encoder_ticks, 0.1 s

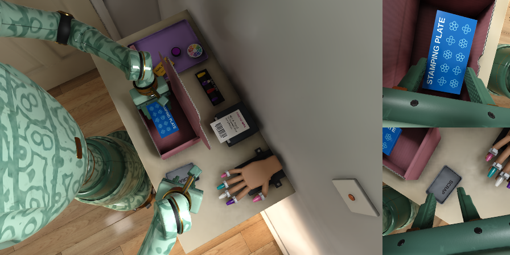R joints 29 37 -39 117 85 -109 26, 406 -153 164, 16 29 -94, 86 -51 -1, 37. L joints 21 27 -41 112 77 -106 7, 370 98 104, 8 -34 -94, -97 -25 1, 65. Torso joints 413. Base. Camera 430 -154 897, 4 21 -98, 98 -22 0
2380,2466,1602,3383,3018,807,2344,37,2288,2357,1585,3326,2919,838,2124,65,413,0,0,2048

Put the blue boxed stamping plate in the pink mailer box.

2380,2466,1602,3383,3018,807,2344,37,2268,2341,1585,3260,2862,911,2046,61,413,0,0,2048
